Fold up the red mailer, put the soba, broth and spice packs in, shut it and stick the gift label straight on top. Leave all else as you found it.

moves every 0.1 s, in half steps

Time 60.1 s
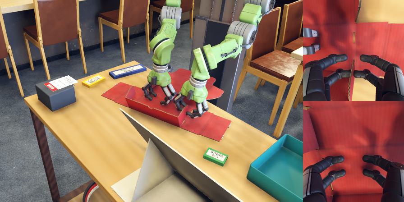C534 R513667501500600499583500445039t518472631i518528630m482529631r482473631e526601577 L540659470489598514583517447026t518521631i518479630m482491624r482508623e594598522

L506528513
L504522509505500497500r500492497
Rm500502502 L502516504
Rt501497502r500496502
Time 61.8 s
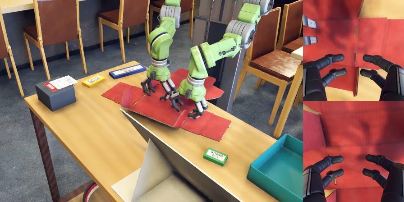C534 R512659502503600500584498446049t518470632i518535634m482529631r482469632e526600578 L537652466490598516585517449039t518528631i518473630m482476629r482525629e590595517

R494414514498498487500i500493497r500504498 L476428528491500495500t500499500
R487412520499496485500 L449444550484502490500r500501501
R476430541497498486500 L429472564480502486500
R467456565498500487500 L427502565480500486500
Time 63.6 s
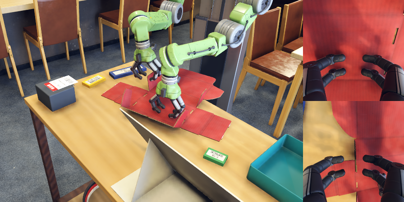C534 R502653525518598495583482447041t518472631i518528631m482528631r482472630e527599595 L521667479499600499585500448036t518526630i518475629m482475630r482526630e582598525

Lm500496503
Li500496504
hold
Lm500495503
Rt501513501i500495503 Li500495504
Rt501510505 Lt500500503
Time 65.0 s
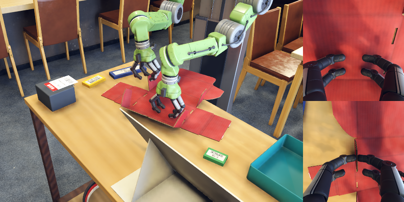C534 R502653525517598495583482447000t519501635i518515633m482528631r482472630e527599595 L521667479499600499585500447035t518526631i518475630m482474631r482526631e582598525

Rt500511493 Lm500494503
Rt500511493 Lr500504502
Li500492504
hold
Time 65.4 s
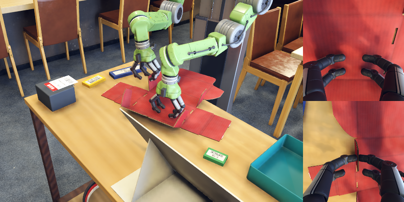C534 R501653525517598495583482447000t519503634i518516634m482528631r482472630e527599595 L521667479499600499585500447035t518526631i518475630m482474631r482526631e582598525

hold
R496500493502498499500 Li500491504
R493498486 Lm500493503
R488496479 Lm500493502
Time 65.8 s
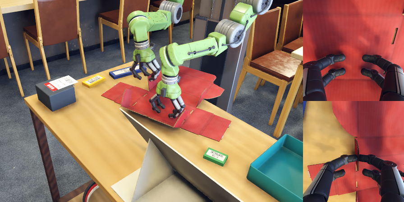C534 R501653524518598496584482448000t519503634i518517634m482528631r482472630e526599594 L521667479499600499585500447036t518526631i518475630m482474631r482526631e582598525

R484496472502500499500 Lr500504502
R479498466 Lt500502502i500490504
R476500460502500499500
R476506460502500499500
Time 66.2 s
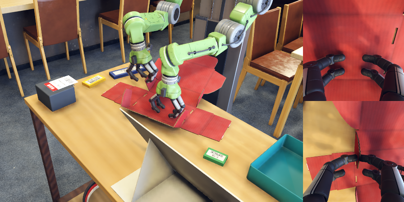C534 R497652518519598498583482448000t519503634i518517634m482528631r482472630e523598587 L521667479499600499585500447036t518526631i518474630m482472631r482526631e582598525

R477510462502500499500 L507524505m500496503
R479514466502500499500 L507518505i500490504
R482514473 L508504503r500505502
R487512482501500502500 L509474500503500501500m500497503
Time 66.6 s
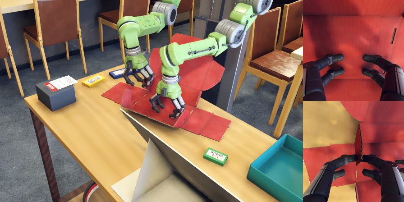C534 R493654512520598500583482448000t519503634i518518634m482528631r482472630e518597579 L521666480500600500585500447043t518528632i518469633m482470633r482529632e583598525

R492510488 L510442497505498506500t500501500m500498501
R496508493500500500500 L512412492510498511500t500499499i500503499m500503499r500498499
R498508496 L518406491516498510500t500499498i500507497m500504497r500496498
R497510495 L525414483519500511500i500508497m500504498
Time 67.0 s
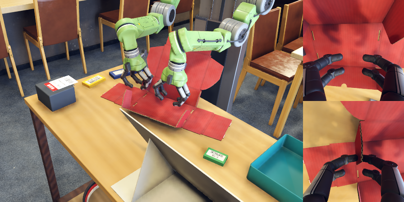C534 R492655510521598500583482448000t519504633i518518634m482528631r482472630e517596577 L523648478492599508585511449041t518527631i518470632m482472631r482528631e586597524

R496514491 L533432473518500509500t500499499i500505498
R494518487500500500500 L536462465513500505500
R491520487 L534486461509500500500
R491520487500500500500 L533498462
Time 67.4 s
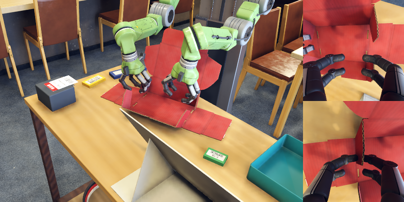C534 R491658507521598501583482447000t519504633i518518634m482528631r482472630e515596574 L531642471489598516585518450037t518526630i518473631m482473631r482527631e587593519

R492518488500500500500 L533500462503500496500
R494516492 L533500462
R496514495500500500500 L532498464502500499500
L521500479502500499500
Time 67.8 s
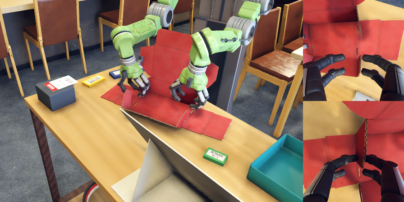C534 R490661505522597502583482447000t519504633i518518634m482528631r482472630e514596571 L537642463490598518585518450037t518526630i518473631m482473631r482527631e588591514

R500506500
hold
hold
hold
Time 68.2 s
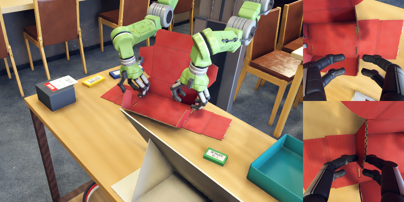C534 R490661505522598502583482447000t519504633i518519634m482528631r482472630e514596571 L537642463491598518585517450037t518526630i518473631m482473631r482527631e588591513

hold
L502500504
hold
hold
hold
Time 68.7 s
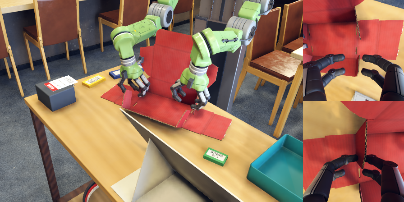C534 R490661505522598502583482447000t519504633i518519634m482528631r482472630e514596571 L537642463491598518585517450037t518526630i518473631m482473631r482527631e589591514

L505524502500494500500
L510546502500490500500
L508550503
L504542503
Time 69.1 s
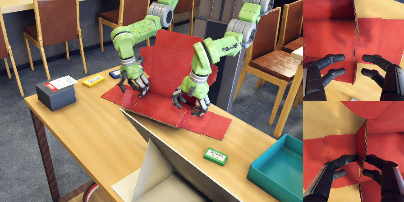C534 R490661505522598502583482447000t519504633i518519634m482528631r482472630e514596571 L539651463490598518587517454037t518526630i518473631m482473631r482527631e590594515

L502524504
L501508502
hold
hold
Lm500506503r500495503
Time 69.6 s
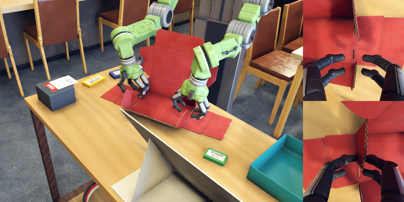C534 R490661505522598502583482447000t519504633i518519634m482528631r482472630e514596571 L539653463490598517587517454037t518526630i518473631m482473631r482527631e590595515

hold
Lm500510497r500490497
Lm500511495r500489495
Lm500511495r500489495
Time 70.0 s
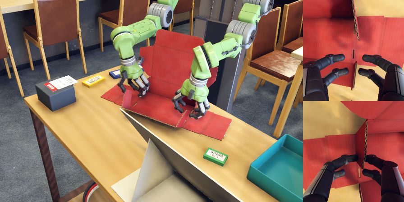C534 R490661505522598502583482447000t519504633i518519634m482528631r482472630e514596571 L539653463490598517587517454037t518526630i518473631m482481631r482519631e590595515

Lm500510494r500490494
Lm500510494r500490494
Lm500510493r500491494
Lm500509494r500491495
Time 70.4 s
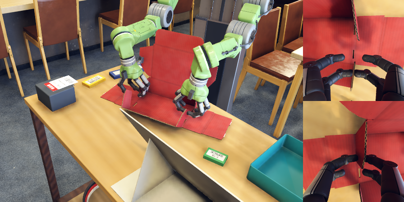C534 R490661505522598502583482447000t519504633i518518634m482528631r482472630e514596571 L539653463490598517587517454037t518526630i518473631m482492625r482509625e590595515

Lm500509493r500491493
hold
hold
L504502507502498499500
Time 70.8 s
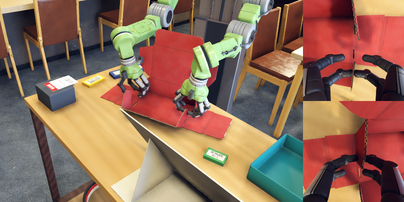C534 R490661505522598502583482447000t519504633i518518634m482528631r482472630e514596571 L539653463490598517587517454037t518526630i518473631m482492625r482509624e590595515

L506506513
L511510522502500499500
L512516530
L514522533
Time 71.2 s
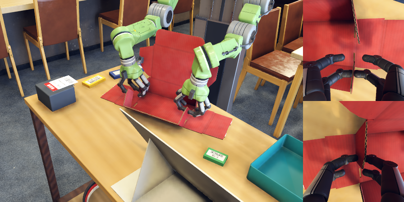C534 R490661505522598502583482447000t519504633i518519634m482528631r482472630e514596571 L540655467490598518587517454037t518526630i518473631m482492624r482509624e592597518

L514526533
L515530531
L513530527
L511526522
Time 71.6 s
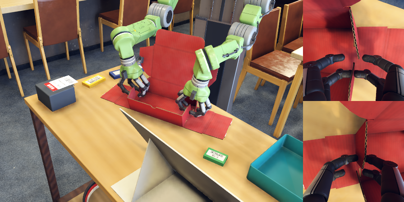C534 R490661505522598502583482447000t519504633i518519635m482528631r482472630e514596571 L543660473490598518587517454037t518526630i518473631m482492623r482508623e595600523

L509522518
L505514511
hold
hold
Lt500500507i500506503
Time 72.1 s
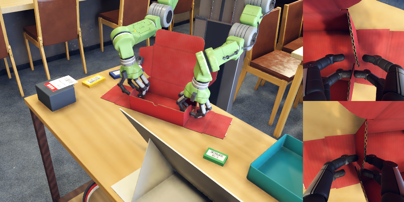C534 R490661505522598502583482447000t519504633i518519635m482528631r482472630e514596571 L543662474490598518587517454037t518526630i518473631m482492623r482508623e596601525

Lt500491506
Lt500493507i500508499
Lt500489504i500510497
Lt500488502i500510497
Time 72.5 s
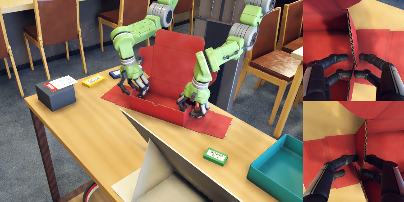C534 R490661505522598502583482447000t519504633i518519635m482528631r482472630e514596571 L543662474490598518587517454021t518518639i518482631m482492623r482508623e596601525

Lt500486500i500509498
Lt500485498i500509498
Lt500489498i500508497
hold
